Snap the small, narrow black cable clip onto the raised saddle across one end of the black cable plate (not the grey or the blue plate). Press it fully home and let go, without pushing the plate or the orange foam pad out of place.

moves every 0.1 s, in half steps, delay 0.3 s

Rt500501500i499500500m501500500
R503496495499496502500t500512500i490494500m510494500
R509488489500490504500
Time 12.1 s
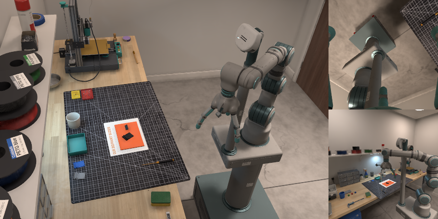C540 R574753524499600498445501583185t500394679i591553679m409553679e651700599

R518476476498480508500t500510499i491495499m509495499
R527462460497466514500t500507499i491495499m509495499
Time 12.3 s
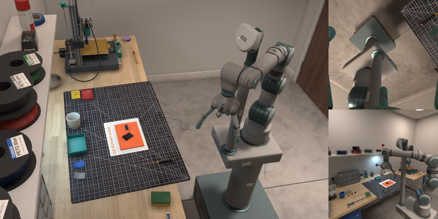C540 R574753524499600498444501583185t500396679i590552679m410552679e651700599

R538446450494454519500t500506500i490494500m510494500
R549436443492448523500t500506500i490494500m510494500
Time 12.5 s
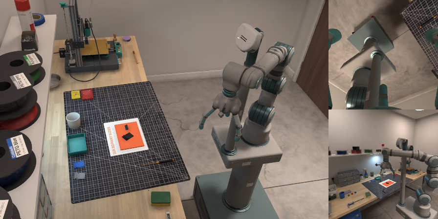C540 R575751522497600498440500580169t500406679i581547679m419547679e651700599

R552426440489446524500t500506500i489494500m511494500
R552420440486446524500t500507500i490494500m510494500
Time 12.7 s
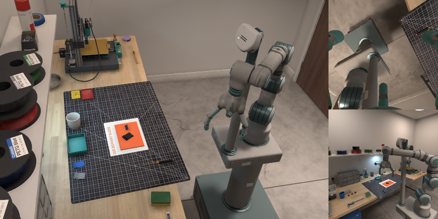C540 R579746517491600496429497570157t500411679i576544679m424544679e651700601

R549410445483446525500t500508500i490494500m510494500
R544400447479448525500t500509500i490494500m510494500
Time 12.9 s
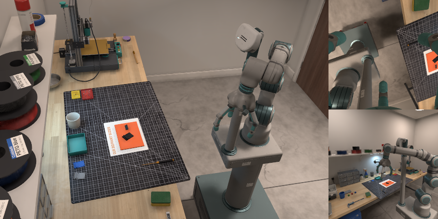C540 R583741512485599491419493558148t500413679i571541679m429541679e651701604

R531390453477454524500t500509500i490494500m510494500
R514384460474462522500t500509500i490494500m510494500
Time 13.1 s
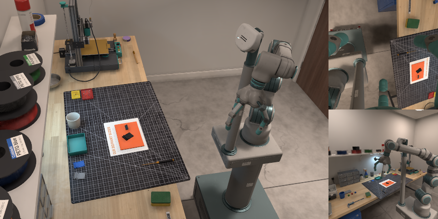C540 R588732505478596483410487541134t500418679i564537679m436537679e650701607

R495382468473470519500t500509500i490494500m510494500
R481380477471478518500t500509500i490494500m510494500
